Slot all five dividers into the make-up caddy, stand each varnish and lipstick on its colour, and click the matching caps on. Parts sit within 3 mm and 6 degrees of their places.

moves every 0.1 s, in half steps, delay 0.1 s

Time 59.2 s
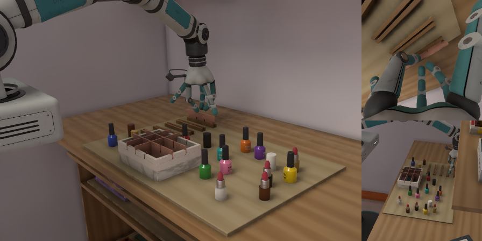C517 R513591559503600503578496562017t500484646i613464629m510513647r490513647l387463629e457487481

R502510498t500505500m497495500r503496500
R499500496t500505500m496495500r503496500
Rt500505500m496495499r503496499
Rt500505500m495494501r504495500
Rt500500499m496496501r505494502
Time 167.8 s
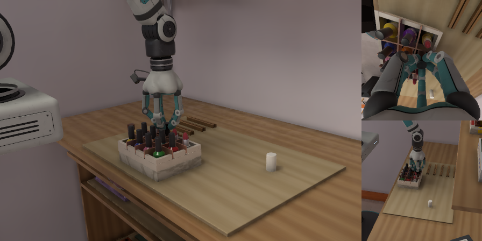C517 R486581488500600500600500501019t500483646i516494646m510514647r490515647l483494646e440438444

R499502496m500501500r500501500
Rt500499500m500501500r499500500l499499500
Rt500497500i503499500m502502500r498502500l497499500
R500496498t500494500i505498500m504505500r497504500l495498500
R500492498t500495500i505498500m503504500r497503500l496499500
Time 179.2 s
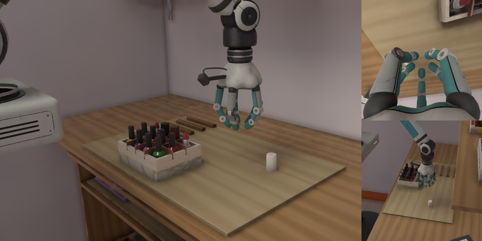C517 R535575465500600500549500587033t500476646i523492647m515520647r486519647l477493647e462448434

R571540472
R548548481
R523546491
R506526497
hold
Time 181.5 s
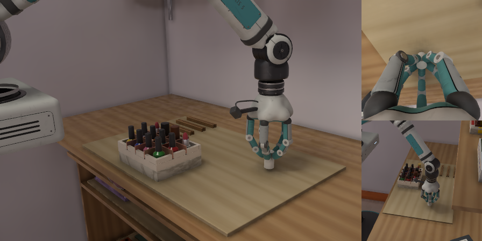C517 R550593460500600500549500587017t500484645i515494646m510513646r490513646l484496646e477463435

R416446520t500526481i465512469m477469468r522469468l537510468
R404446524
R402450522l538510468
R402454522
R402456524i464513468r523469467l538509467
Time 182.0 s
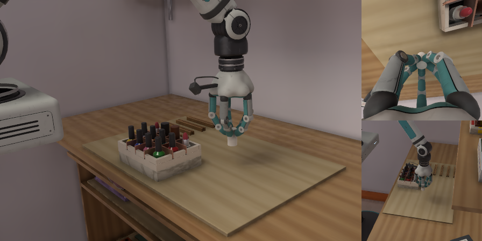C517 R528579465501600500549500587017t500484645i515494646m510512646r490513646l484496646e460446435

R402458524
R404462522
R420476517
R443490510m475470467
R470498504
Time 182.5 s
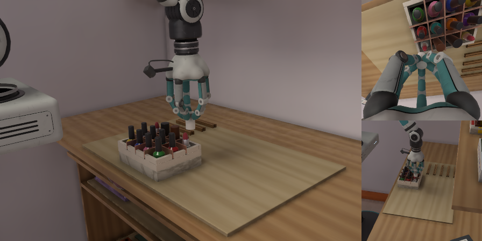C517 R501569471501600500549500587017t500484645i515495646m511512646r490513646l484496646e441434433

hold
hold
hold
hold
hold
hold
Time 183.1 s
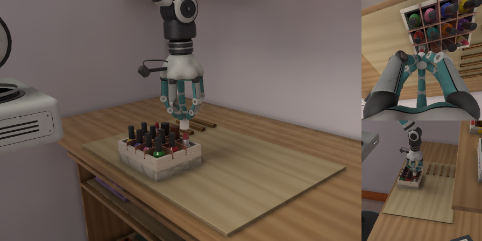C517 R499569472500600500549500587017t500484645i515495646m509514646r490513646l484496646e439434432

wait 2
R499506496i465513468m478468468l538508467
R501516496
R502524498
R500528498
R498526498
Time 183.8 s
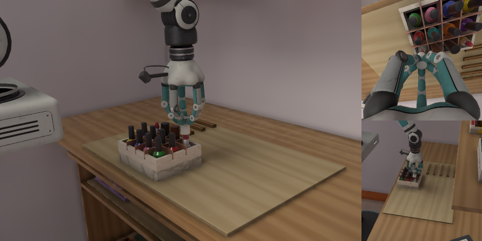C517 R499573472500600500549500587017t500484645i515495646m509514646r490513646l484495646e441435434

R498522498
R498520498
R500518498
R499514496
R499510496
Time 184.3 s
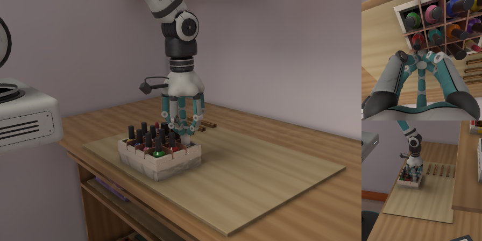C517 R499579472500600500549500587017t500484645i515495646m509514646r490513646l484495646e445437436

hold
hold
hold
R500506498
R500512498m479468468r522469467l538509468
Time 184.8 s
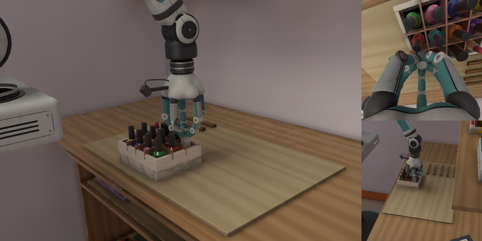C517 R499581472500600500549500587016t500484645i515495646m509514646r490513646l484495646e446438437

R498516498
R498520498
R500522498t500527481i464512468m478469468r523470468l537511468
R499526496
hold
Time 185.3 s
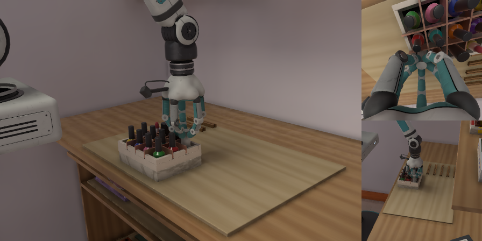C517 R499581472501600500549499587016t500484645i515494645m510512645r490513645l484496646e447438438

R498524498
R498516498
R497508496
R498502498
R500494498
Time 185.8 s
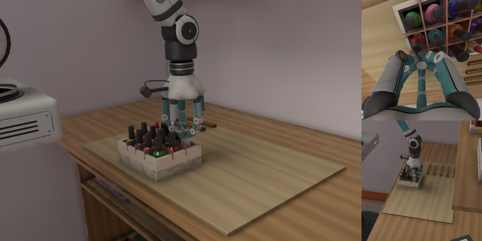C517 R499581472501600500549500587016t500484645i515494645m511512645r491513645l484496646e446438437

R500486498
R500480498
R497484496
hold
hold
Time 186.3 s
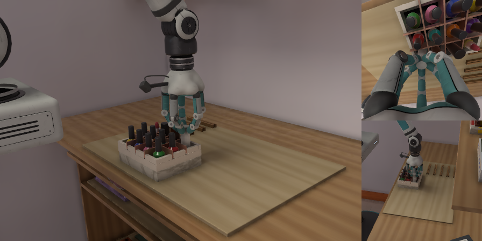C517 R499578472500600500549500587016t500484645i515494645m511512645r491513645l484496646e444437436

hold
R498502498t500522485i469511476m479475476r519474476l532509475
R498506498t500517490i476509483m483480483r515479483l526507482
R498510498t500514492i480508487m486483487r513483487l522506486
R500510498t500512494i483507489m488485489r511485489l519505489
R500506498t500510494i485506490m489487490r510487490l517505490
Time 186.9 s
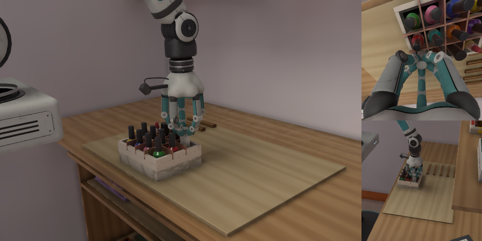C517 R499580472500600500549500587017t500483646i515494646m511513646r490513646l484496646e445437437

R500502498t500509495i486505492m491488492r508488492l515504492
Ri487505492m491489492r508490492l514504492
Rt500508496i488505493m492489493r507490493l513504493
Rt500506497i491504495m494492495r505493495l509503495
Rt500502499i497501499m498497499r502497499l503501499
R500500498t500499500i500499500m500500499r500500501l501500500
R500502498m500501500r500501500l499500500
Ri501500499r500500499
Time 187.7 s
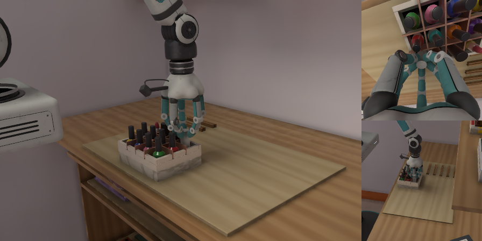C517 R499581472500600500549500587020t500481646i517493647m511514647r489514647l482495647e446438437

Rt500499499m500501500r500501499l499500499
Rt500497500i503500500m502502500r498502500l498499500
R498498498t500495500i505499500m503504500r497504500l496498500
R498492498t500497500i504499500m503503500r498503500
R498472498i503499500m502503500r498503500l497499500
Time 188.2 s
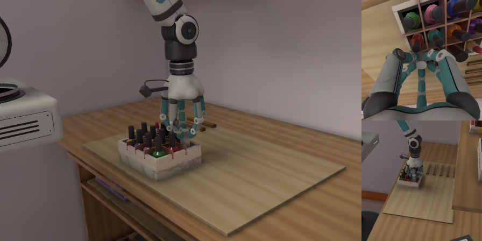C517 R499581472500600500549500587028t500477646i520493646m513517646r487517646l479494647e446438437

R492456503l498499500
R470464530500498500500t500499501i501500501
R446482562500496500500m500501500
R432494578500496500500
R430498578500496502500
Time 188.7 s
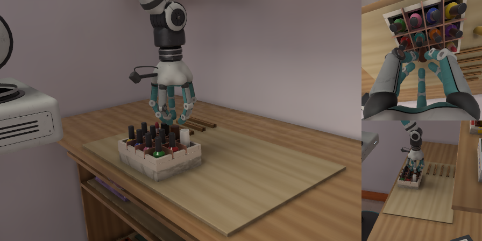C517 R492574479501600500548500588032t500476646i523492647m515519646r486519646l477493647e439435437

R430500576500494502500
R432502576502494500500
R432506576502496500500
R432512576502496502500
R435526572502494502500
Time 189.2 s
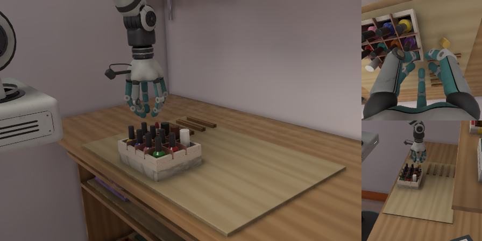C517 R471575504501600500544500590033t500476647i523492647m515519646r486519646l477493647e432436446

R444540564502494502500
R461550542
R481550521500498500500
R493530505
hold
